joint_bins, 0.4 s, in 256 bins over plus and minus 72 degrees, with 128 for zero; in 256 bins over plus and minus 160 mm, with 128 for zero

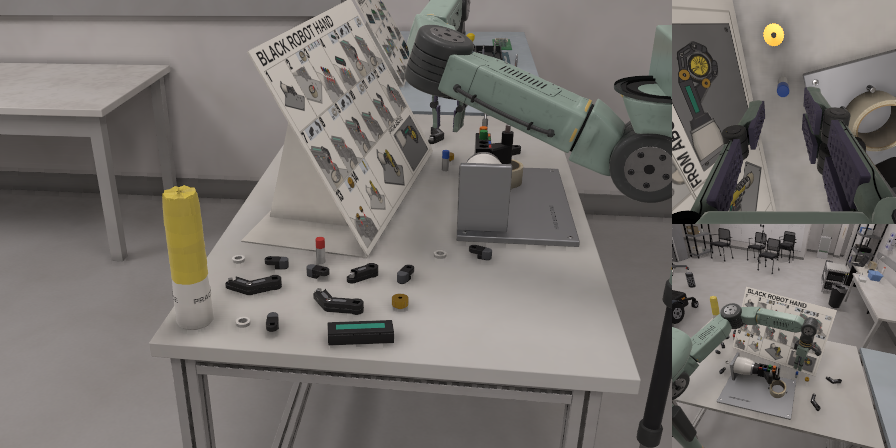R joints 14 108 89 82 72 94 8, 539 -477 117, -1 1 -100, -97 25 1, 36. Torso joints 619. Base. Camera 503 1105 609, 16 -89 -43, -99 -17 -2

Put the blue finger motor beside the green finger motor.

128 127 129 129 129 127 128 76 128 128 128 128
